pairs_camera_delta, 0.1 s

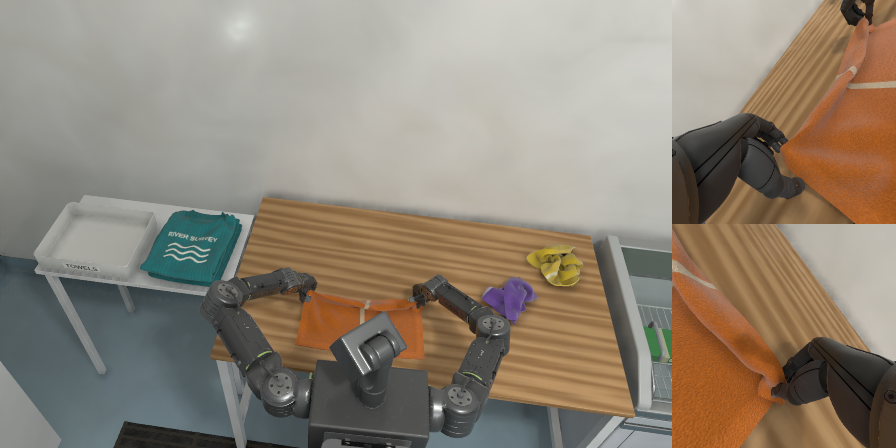R 291 287 1987, -1 78 62, -22 -61 76, 0, tips 12 32 105, 18 43 106, 2 40 105, -11 38 102, -24 40 92. L -99 244 1928, -2 68 74, -52 62 -58, 44, tips 12 -11 104, 18 -67 105, 4 -67 105, -11 -68 102, -23 -70 92. Base. Camera 1651, 3 -69 -72

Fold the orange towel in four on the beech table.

R: position x=+0 y=+0 z=+0 thumb thumb_x=+5 thumb_y=+35 thumb_z=-19 index index_x=-3 index_y=-21 index_z=-11 middle middle_x=+3 middle_y=-8 middle_z=-5 ring ring_x=+0 ring_y=+0 ring_z=+0 little little_x=+0 little_y=+0 little_z=+0 | L: position x=-2 y=+14 z=+13 rotation rx=+3.1 ry=+0.0 rz=-2.7 grip=+1 thumb thumb_x=+0 thumb_y=+0 thumb_z=+0 index index_x=-1 index_y=+1 index_z=+0 middle middle_x=+0 middle_y=+0 middle_z=+1 ring ring_x=+0 ring_y=+0 ring_z=+0 little little_x=+0 little_y=+0 little_z=+0 | base forward=+0 left=+0 turn_left=+0.0
